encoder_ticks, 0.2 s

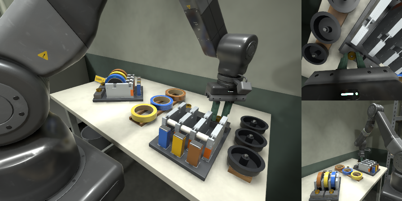R joints 25 48 87 0 45 122, 491 -273 56, 0 0 -100, -54 84 0, 25. Torso joints 463. Base. Camera 21 -290 331, 75 47 -46, 54 -84 1
2332,2590,3041,2048,2559,3438,25,463,0,0,2048

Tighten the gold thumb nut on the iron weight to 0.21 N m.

2332,2589,3042,2048,2560,3446,40,463,0,0,2048
